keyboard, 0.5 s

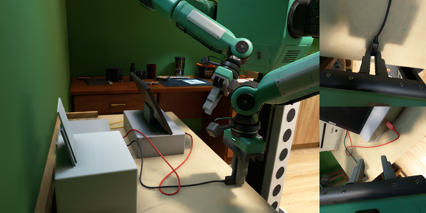R 159 232 782, -47 81 -35, 31 52 79, 38. L 212 356 591, 1 100 0, -25 0 97, 11. Camera 372, 1 28 96, 100 -4 0

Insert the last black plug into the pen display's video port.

L> a2 r17 w2 k1 q3 x11
